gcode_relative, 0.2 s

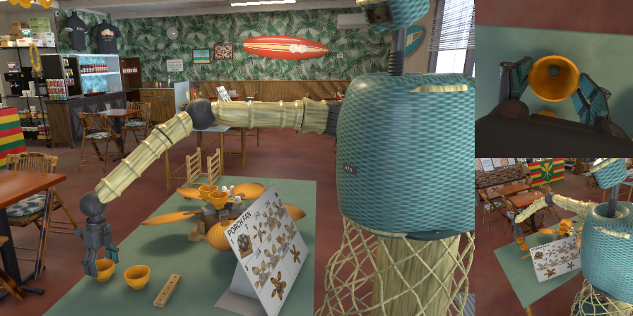R 960 -336 811, 0 1 -100, -75 -66 -1, 81. Base. Camera 911 813 1491, -36 -89 -27, -92 38 -2

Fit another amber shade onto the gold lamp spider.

G91 G1 X0.0 Y0.0 Z0.0 A0.0 B0.0 C0.0 S102.5
